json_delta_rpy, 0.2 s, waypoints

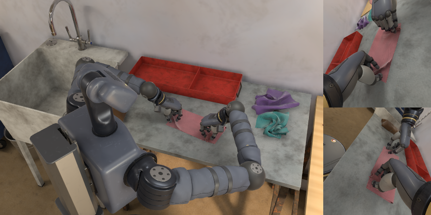R 512 -8 18, 0 -2 -100, -33 94 -2, 6, tips 15 32 124, 16 64 126, 6 43 74, -10 40 66, -21 40 59. L 465 174 19, -1 1 -100, -89 46 1, 7, tips 15 -31 124, 16 -62 125, 7 -43 74, -10 -40 66, -21 -39 59. Base. Camera -229 -694 1141, 43 59 -68, 77 -63 -6

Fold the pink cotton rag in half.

{"right": {"position": {"x": -0.9, "y": 3.1, "z": -0.1}, "grip": 0.01, "thumb": {"thumb_x": 0.0, "thumb_y": 4.0, "thumb_z": 0.0}, "index": {"index_x": 0.0, "index_y": -6.0, "index_z": 0.0}, "middle": {"middle_x": 0.0, "middle_y": 0.1, "middle_z": 0.3}, "ring": {"ring_x": -0.3, "ring_y": 0.0, "ring_z": 0.7}, "little": {"little_x": 0.4, "little_y": 0.1, "little_z": 0.2}}, "left": {"position": {"x": 2.7, "y": -1.7, "z": -0.2}, "grip": 0.03, "thumb": {"thumb_x": 0.0, "thumb_y": -3.0, "thumb_z": 1.0}, "index": {"index_x": 0.0, "index_y": 3.0, "index_z": 1.0}, "middle": {"middle_x": 0.0, "middle_y": 0.1, "middle_z": 0.3}, "ring": {"ring_x": -0.1, "ring_y": -0.1, "ring_z": 0.5}, "little": {"little_x": 0.4, "little_y": 0.1, "little_z": 0.1}}}
